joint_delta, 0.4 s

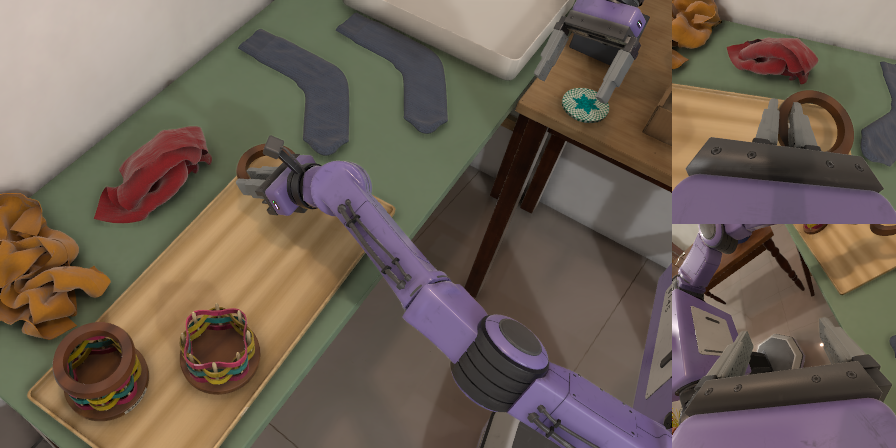R joints 145 81 75 110 115 102 -50, 384 -236 1091, 12 75 -65, 90 -36 -25, 94. L joints 106 1 60 44 71 41 40, 808 15 902, 83 -15 -54, -17 -98 0, 19. Torso joints 560. Camera 419 622 1796, 21 -54 -82, -91 -41 4

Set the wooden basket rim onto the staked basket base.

R500499500499500501500500 L610683475710508492497482
